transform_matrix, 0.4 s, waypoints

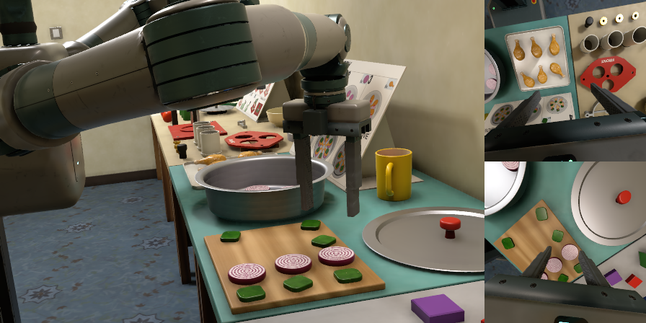R 533 -321 94, 1 0 -100, 69 -72 0, 69. L 583 409 218, 0 0 -100, 0 100 0, 128. Base. Camera 243 -1159 391, 17 96 -24, 98 -20 -7
right matrix: 0.724 0.690 0.006 0.533 0.690 -0.724 0.004 -0.321 0.007 0.001 -1.000 0.094; gripper: 0.069
left matrix: -1.000 -0.001 -0.002 0.583 -0.001 1.000 -0.002 0.409 0.002 -0.002 -1.000 0.218; gripper: 0.128
base: 0.000 0.000 0.000

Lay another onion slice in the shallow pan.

right matrix: 0.701 0.713 0.000 0.529 0.713 -0.701 -0.002 -0.350 -0.001 0.001 -1.000 0.070
left matrix: -1.000 -0.001 -0.003 0.583 -0.001 1.000 -0.003 0.409 0.003 -0.003 -1.000 0.218
